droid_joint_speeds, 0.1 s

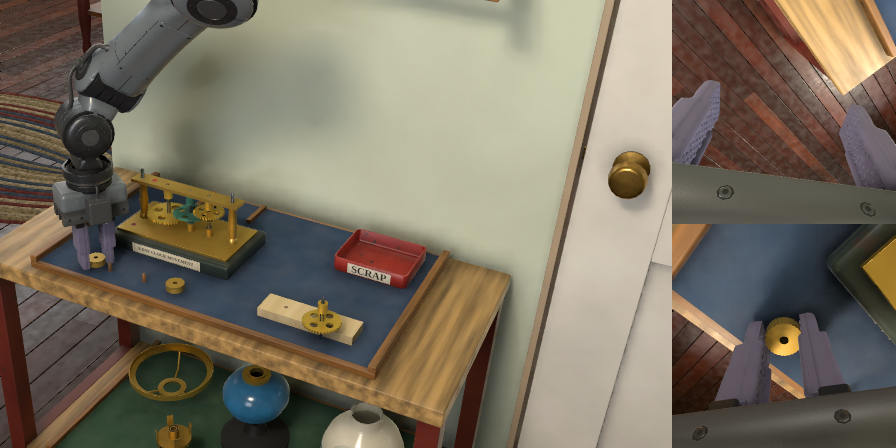R joints 56 51 -113 106 -45 -32 -95, 281 -262 27, 0 0 -100, 78 -63 0, 26. L joints 74 17 -94 99 -75 -14 -63, 393 -11 218, -2 -16 -99, -79 -60 11, 94. Torso joints 548. Base. Camera -637 -917 723, 83 26 -50, 33 -94 6

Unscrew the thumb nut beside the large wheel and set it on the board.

[0.00, 0.00, 0.00, 0.00, 0.00, 0.00, 0.00, 0.60, 0.00, 0.00, 0.00, 0.00, 0.00, 0.00, 0.00, 0.00, 0.000, 0.000, 0.000, 0.00]
